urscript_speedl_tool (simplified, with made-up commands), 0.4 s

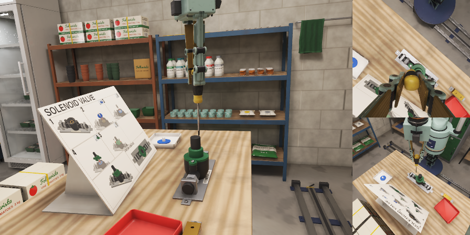R 55 61 760, 0 100 -1, 29 0 -96, 32. Camera 362, -1 23 97, 100 6 0

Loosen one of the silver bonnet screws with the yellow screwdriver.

speedl(in_tool([0.001, 0.001, 0.048, 0.03, 0.02, -0.56]), a=5)
rq_move(223)
